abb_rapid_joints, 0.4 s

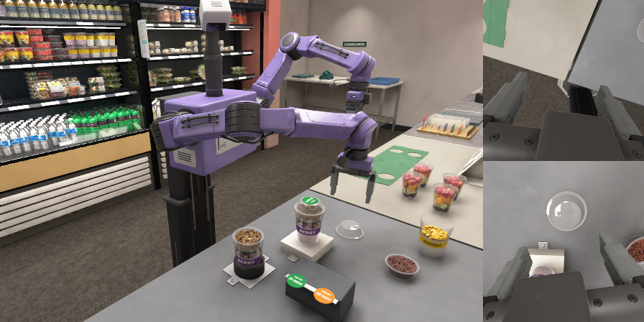R joints 107 5 68 64 -36 -97 -11, 568 9 142, -1 -1 -100, 100 7 -1, 94. L joints 164 31 19 100 -8 -90 48, 480 281 291, 0 0 -100, 0 -100 0, 94. Torso joints 766. Base. Camera 797 -885 589, -54 76 -36, 82 58 -1
T_ROB_R: MoveAbsJ [106.9,4.6,68.2,63.7,-35.8,-96.9,-10.8], vmax, fine, tool0;
T_ROB_R: g_MoveTo 93.8;
T_ROB_L: MoveAbsJ [164.1,30.7,18.5,99.9,-8.0,-90.4,48.3], vmax, fine, tool0;
T_ROB_L: g_MoveTo 94.0;
Set_torso [766.4];
Set_base [0.0,0.0,0.0];

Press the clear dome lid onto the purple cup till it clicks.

T_ROB_R: MoveAbsJ [98.7,0.9,66.4,58.5,-43.1,-89.6,-23.7], vmax, fine, tool0;
T_ROB_L: MoveAbsJ [164.2,30.7,18.5,100.0,-8.0,-90.4,48.4], vmax, fine, tool0;
